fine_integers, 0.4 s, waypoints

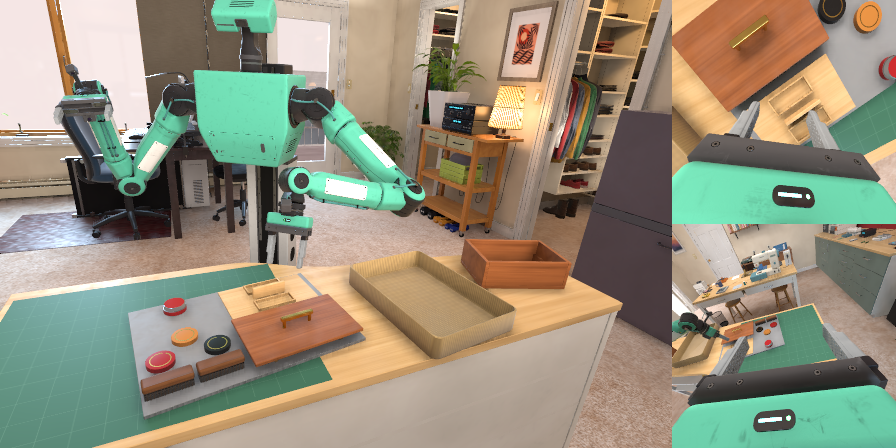R 412 -348 1153, 78 56 -28, 57 -82 -8, 110. L 497 277 844, 34 -2 -94, -3 -100 1, 70. Base. Camera 1338 579 1293, -91 -19 -36, -22 97 5
41240,-34780,115333,-21394,-5986,-15689,11000,49711,27673,84358,30840,-404,5378,6993,0,0,0

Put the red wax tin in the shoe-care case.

41251,-34823,115309,-21388,-5981,-15683,11000,56483,14035,81422,30409,-3265,5287,6993,0,2,-1
